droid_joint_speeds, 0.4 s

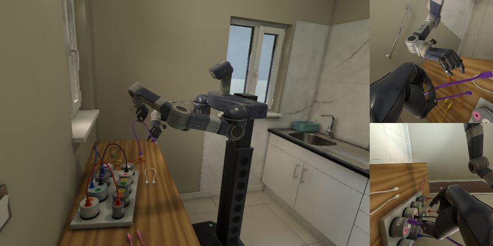R joints 78 57 -75 107 112 -71 -106, 444 -172 1037, 61 40 -68, -39 90 19, 24, tips 15 19 124, 15 74 125, 7 43 74, -10 40 66, -21 39 60. L joints -3 104 -79 45 125 -85 -79, 511 -130 1170, 21 -16 -97, 60 80 0, 0, tips 18 -39 107, 19 -53 109, 6 -45 62, -10 -43 56, -22 -42 51. Torso joints 597. Base. Camera 641 1100 1504, -31 -92 -26, -95 30 6

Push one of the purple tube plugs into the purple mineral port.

[0.00, 0.00, 0.00, 0.00, 0.00, 0.00, 0.00, 0.74, 0.000, 0.000, 0.000, 0.000, 0.000, 0.000, 0.000, 0.000, 0.000, 0.000, 0.000, 0.000, 0.000, 0.000, 0.000, 0.01, 0.00, 0.00, 0.01, 0.00, 0.00, 0.00, 1.00, 0.000, 0.000, 0.000, 0.000, 0.000, 0.000, 0.000, 0.000, 0.000, 0.000, 0.000, 0.000, 0.000, 0.000, 0.000, 0.000, 0.000, 0.000, 0.000]
